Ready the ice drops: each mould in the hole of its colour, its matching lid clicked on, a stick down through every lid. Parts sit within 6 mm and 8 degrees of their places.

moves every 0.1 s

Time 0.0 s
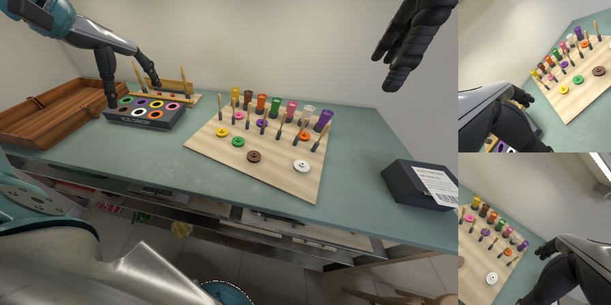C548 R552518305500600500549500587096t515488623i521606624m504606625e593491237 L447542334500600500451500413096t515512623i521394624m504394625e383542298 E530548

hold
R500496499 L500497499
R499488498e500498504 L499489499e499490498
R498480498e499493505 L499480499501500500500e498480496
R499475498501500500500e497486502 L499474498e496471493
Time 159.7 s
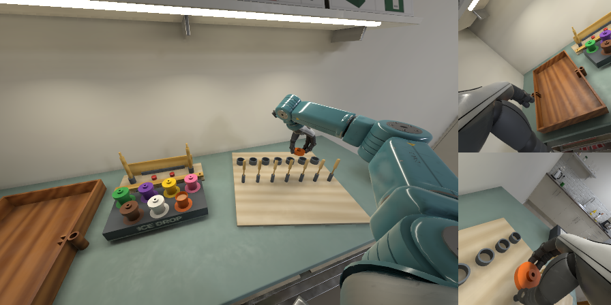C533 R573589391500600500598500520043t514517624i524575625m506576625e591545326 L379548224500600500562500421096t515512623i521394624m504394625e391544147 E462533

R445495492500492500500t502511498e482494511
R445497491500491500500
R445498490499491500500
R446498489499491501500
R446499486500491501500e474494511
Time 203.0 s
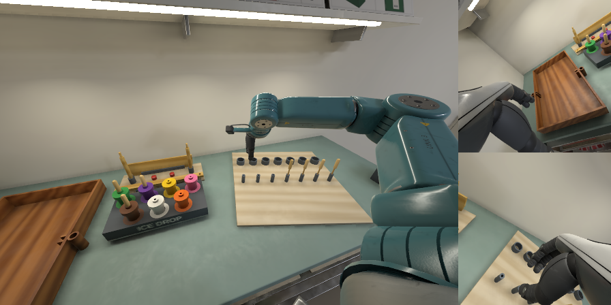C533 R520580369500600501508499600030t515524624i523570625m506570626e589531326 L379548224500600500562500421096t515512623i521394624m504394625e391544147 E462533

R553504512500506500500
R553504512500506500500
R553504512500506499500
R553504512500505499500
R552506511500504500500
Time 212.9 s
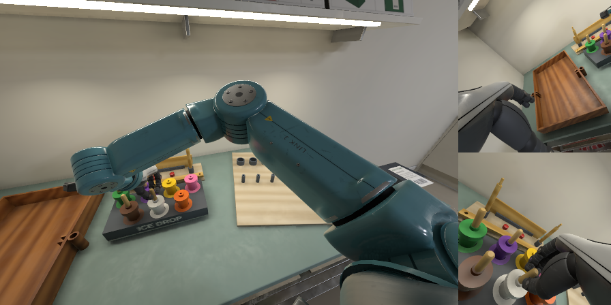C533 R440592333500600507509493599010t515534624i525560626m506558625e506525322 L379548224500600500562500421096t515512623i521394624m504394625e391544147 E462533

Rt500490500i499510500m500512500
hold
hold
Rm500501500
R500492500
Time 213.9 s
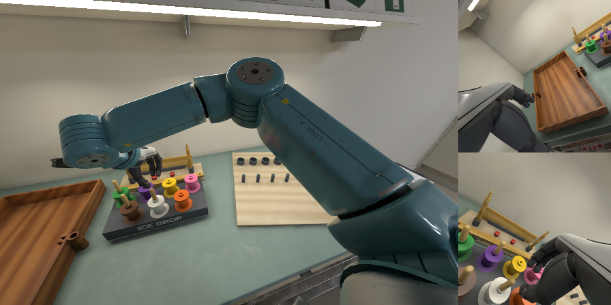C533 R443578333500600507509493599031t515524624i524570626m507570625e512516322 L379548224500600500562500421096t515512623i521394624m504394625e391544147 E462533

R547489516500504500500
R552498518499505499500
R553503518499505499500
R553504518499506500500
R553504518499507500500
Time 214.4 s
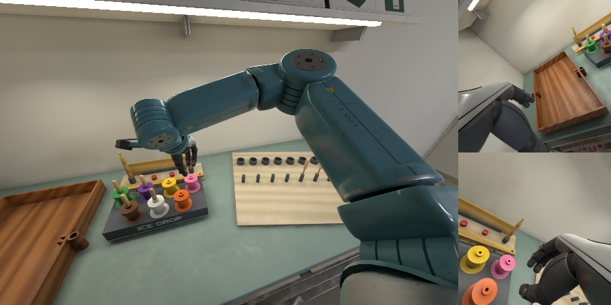C533 R471574343500600506518494598031t515524624i524570626m507570625e537514330 L379548224500600500562500421096t515512623i521394624m504394625e391544147 E462533

R553505517499507500500
R553505517499506499500e549505503
R553504518499507499500
R553504518499507500500
R553505518499507500500
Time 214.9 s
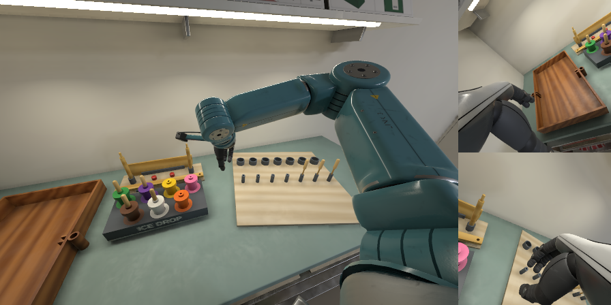C533 R499577353500600504530496595031t515524624i524570626m507570625e564518332 L379548224500600500562500421096t515512623i521394624m504394625e391544147 E462533

R553505517499508500500
R553504517499508500500
R553504518499507499500
R553504518499507499500
R552504518499507500500
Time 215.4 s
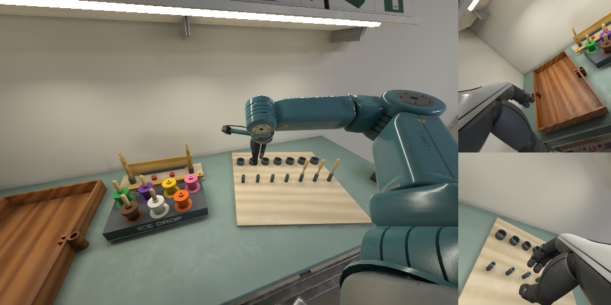C533 R528579362500600502542498591031t515524624i524570626m507570625e589531325 L379548224500600500562500421096t515512623i521394624m504394625e391544147 E462533

R552504518499507500500
R553504517500507500500
R553505517500506500500
R553504518499506499500
R553504518499505499500
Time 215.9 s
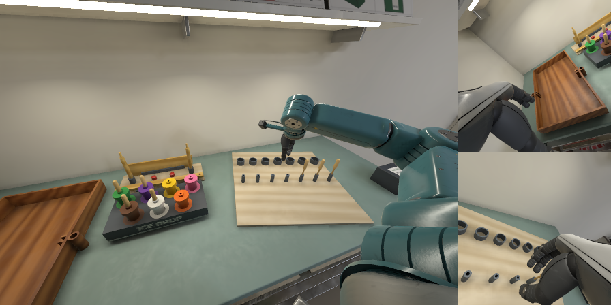C533 R553581370500600501551500586031t515524624i524570626m507570625e605546314 L379548224500600500562500421096t515512623i521394624m504394625e391544147 E462533

R553506517500504500500
R552507517500504500500e513523480
R544510515
R531516511
R519515506501501499500
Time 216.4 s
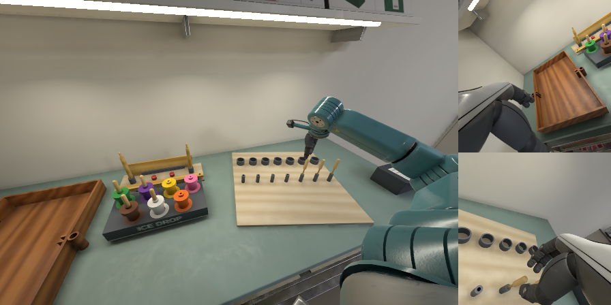C533 R580587379500600499557501582031t515524624i524570626m507570625e612555304 L379548224500600500562500421096t515512623i521394624m504394625e391544147 E462533

R508508502
hold
hold
hold
R499506500t500504501i500494500m500495500
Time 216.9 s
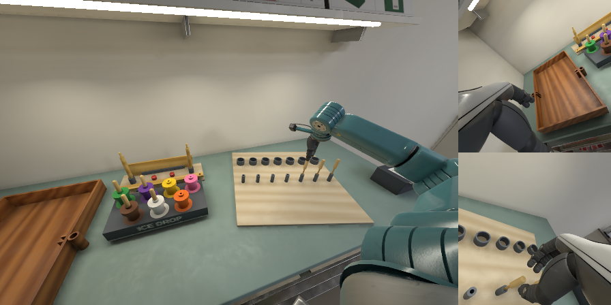C533 R582589380500600500557500582031t515524624i524570626m507570625e612556303 L379548224500600500562500421096t515512623i521394624m504394625e391544147 E462533

R499513500
R500517500t500505500i500494500m500494500
R500516500t500506500i500494500m500494500
R500514500t500505500i500494500m500494500
R500511500t500505500i500494500m500494500
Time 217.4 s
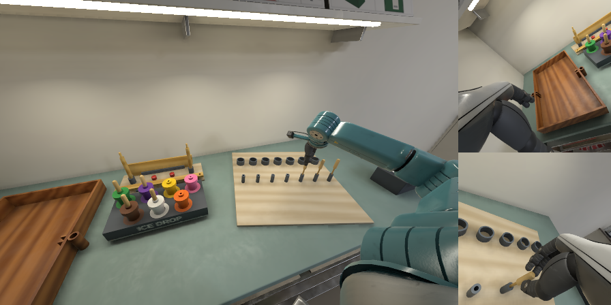C533 R582596380500600500557500582014t515531625i524560626m507561626e613557302 L379548224500600500562500421096t515512623i521394624m504394625e391544147 E462533

R500507500t500506500i500494500m500494500
Rt500506500i500493500m500494500
Rt500501499i500493499m500496499
Rt500505498i499497498m500498498
Rt501510497i499498498m499497498
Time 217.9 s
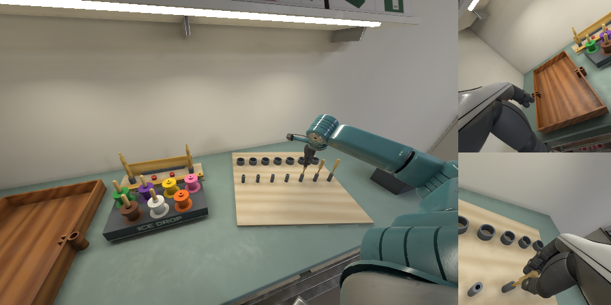C533 R582598380500600500557500582006t515533625i524553626m507555625e613557302 L379548224500600500562500421096t515512623i521394624m504394625e391544147 E462533

Rt502514496i499498498m499496498
Rt502512496i499496498
Ri498494498m500494497
hold
Rt500510497
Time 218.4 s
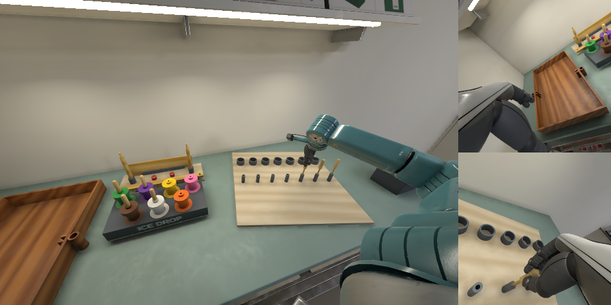C533 R582598380500600500557500582004t516536624i524555625m506556625e613557302 L379548224500600500562500421096t515512623i521394624m504394625e391544147 E462533

Rm500496498
Rt499510497i499495499
hold
Ri499495498
hold
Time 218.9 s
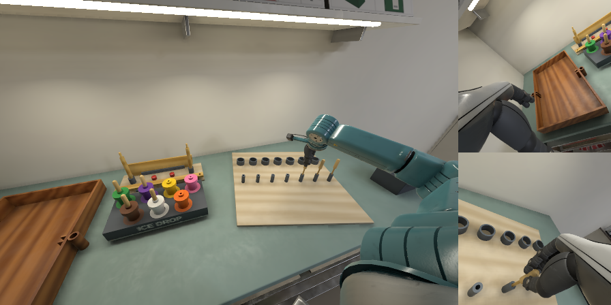C533 R582598380500600500557500582004t515536624i524554626m506556625e613557302 L379548224500600500562500421096t515512623i521394624m504394625e391544147 E462533

hold
hold
hold
R500489500e499502501
R500477500e498501503
R500472500
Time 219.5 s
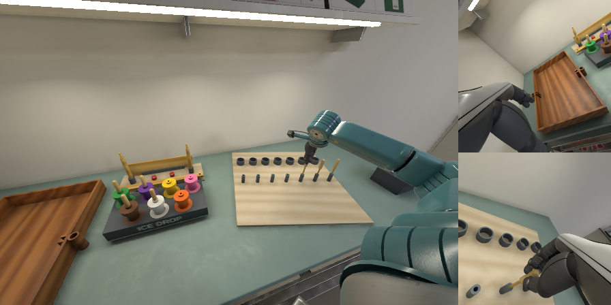C533 R582593380500600500557500582004t515536624i524554625m506556625e612557302 L379548224500600500562500421096t515512623i521394624m504394625e391544147 E462533

R497472499
R487471498
R474471496500499500500
R461475493500498500500
R452480491499497500500
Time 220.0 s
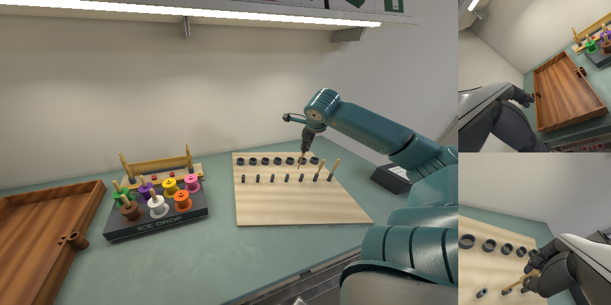C533 R572579378500600501556500583004t515536624i524554625m506556625e609550309 L379548224500600500562500421096t515512623i521394624m504394625e391544147 E462533

R448484491499496500500
R446487491500496500500
R446490490500496500500
R446491490500495500500e472472521
R446492490500494501500e469472520
